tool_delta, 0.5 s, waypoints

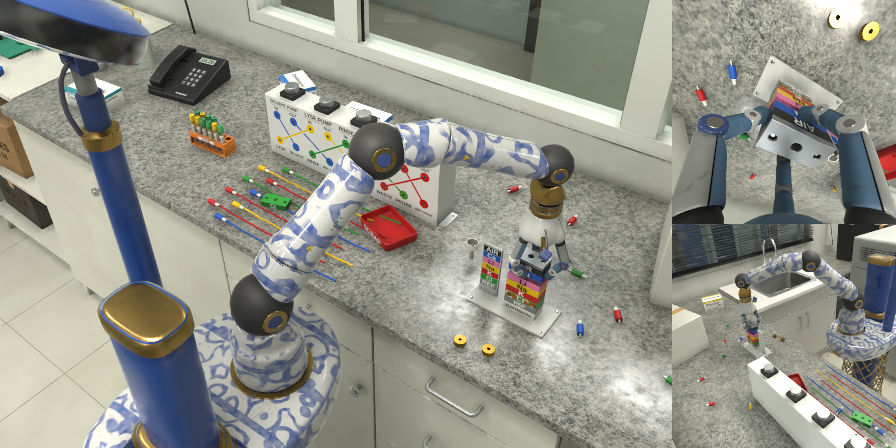R 350 1012 1052, 1 100 0, -77 1 64, 38, tips 0 -27 146, 24 13 146, -23 12 146. Base. Camera 2036, -3 64 77, 100 5 0

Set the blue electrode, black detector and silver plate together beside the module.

R503496441500500500485t500515494i480490491m519490491 B500500500
